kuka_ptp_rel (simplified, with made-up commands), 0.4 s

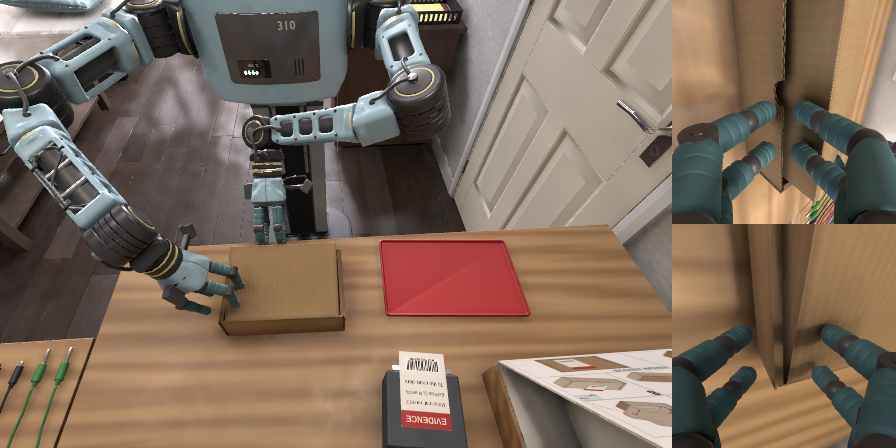R joints 89 37 -102 81 108 -63 -51, 543 -111 889, 1 37 -93, 1 93 37, 50, tips 19 -31 131, 19 35 131, -19 31 131, -19 -31 131. L joints 89 9 -113 118 37 -90 -61, 422 -21 889, 69 0 -72, 72 0 69, 12, tips 19 14 131, 19 -14 131, -19 -14 131, -19 14 131. Torso joints 684. Base. Camera 836 86 1478, -61 4 -79, 6 100 0

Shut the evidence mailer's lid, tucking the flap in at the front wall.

R: PTP_REL {A1 -1.21, A2 -0.53, A3 -0.45, A4 -0.33, A5 -1.03, A6 0.59, A7 -0.07}
R: GRIP(29.4)
R: SET_index({index_x 0.0, index_y -2.5, index_z -0.7})
L: PTP_REL {A1 4.55, A2 12.95, A3 3.57, A4 8.11, A5 8.29, A6 4.17, A7 -7.18}
L: GRIP(13.0)
L: SET_thumb({thumb_x 0.0, thumb_y -2.6, thumb_z -1.1})
L: SET_ring({ring_x 0.0, ring_y -3.4, ring_z -1.4})
